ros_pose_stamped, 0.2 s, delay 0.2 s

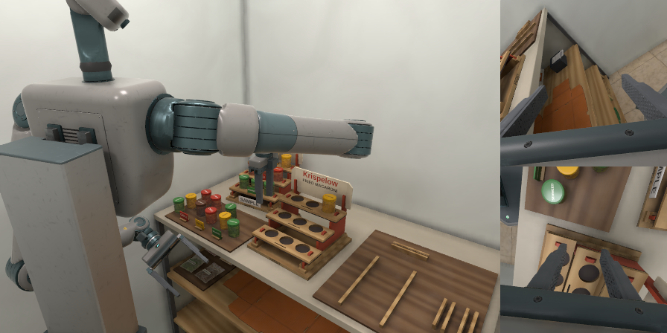R 507 -235 1049, 0 0 -100, 98 -22 0, 58. L 209 -79 869, -15 -88 -44, -78 38 -50, 128. Base. Camera -537 -611 1629, 85 35 -38, 37 -93 -2
right_pose: {position: {x: 0.5072, y: -0.2354, z: 1.0488}, orientation: {x: -0.781, y: -0.624, z: 0.002, w: 0.000}}
right_gripper: {position: 0.0577}
left_pose: {position: {x: 0.2093, y: -0.0794, z: 0.8690}, orientation: {x: 0.334, y: -0.780, z: 0.444, w: 0.287}}
left_gripper: {position: 0.1280}
base: {forward: 0.0000, left: 0.0000, turn_left: 0.000}

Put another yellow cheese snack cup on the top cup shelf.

right_pose: {position: {x: 0.4956, y: -0.1432, z: 1.0210}, orientation: {x: -0.879, y: -0.477, z: 0.001, w: 0.000}}
left_pose: {position: {x: 0.2093, y: -0.0792, z: 0.8689}, orientation: {x: 0.334, y: -0.780, z: 0.445, w: 0.288}}
base: {forward: 0.0001, left: 0.0001, turn_left: 0.000}
